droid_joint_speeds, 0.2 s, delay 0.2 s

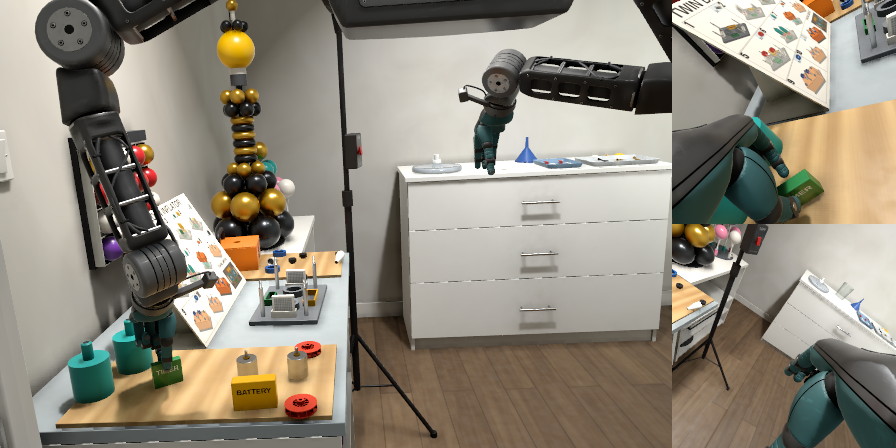R joints 5 43 -47 134 0 -83 61, 370 -139 324, 0 0 -100, 100 -1 0, 96, tips 15 -12 123, 21 106 124, 4 106 125, -13 107 122. L joints -32 66 -67 88 -56 -55 165, 4 495 57, -1 1 -100, -82 -57 1, 13, tips 15 -27 124, 16 -67 125, 6 -43 74, -10 -40 66. Torso joints 575. Base. Camera -834 117 476, 97 7 -22, 6 -100 -6

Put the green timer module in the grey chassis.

[0.00, 0.00, 0.00, 0.00, 0.00, 0.00, 0.00, 0.00, 0.000, 0.000, 0.000, 0.000, 0.000, 0.000, 0.000, 0.000, 0.000, 0.000, 0.000, 0.000, 0.00, -0.01, 0.00, -0.01, 0.00, 0.01, 0.00, 0.94, 0.001, -0.011, 0.000, 0.000, 0.008, 0.000, 0.000, 0.000, 0.000, 0.000, 0.000, 0.000, 0.000, 0.000, 0.000, 0.00]
